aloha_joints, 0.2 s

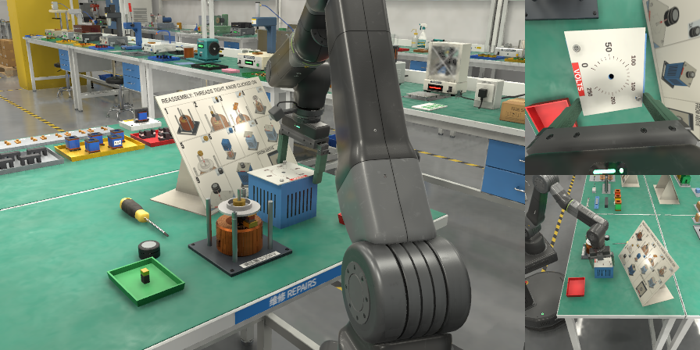R joints 62 40 71 4 61 -119, 293 -541 108, 12 -9 -99, 81 -56 15, 110. Torso joints 347. Base. Camera 86 553 469, 25 -91 -32, -96 -26 1
[1.078, 0.696, 1.240, 0.074, 1.066, -2.075, 1.00, 0.347, 0.000, 0.000, 0.000]

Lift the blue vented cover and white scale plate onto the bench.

[1.077, 0.696, 1.240, 0.072, 1.066, -2.074, 1.00, 0.347, 0.000, 0.000, 0.000]
